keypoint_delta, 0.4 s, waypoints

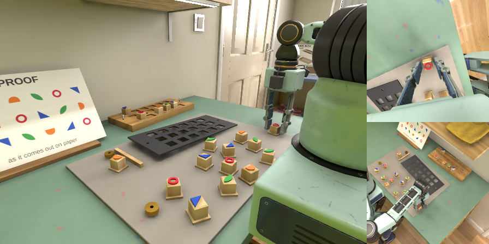R 304 260 650, 0 100 0, 62 0 -79, 41. Base. Camera 301, 0 36 93, 100 0 0

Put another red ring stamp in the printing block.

R500500500517500479483500521 B500500500
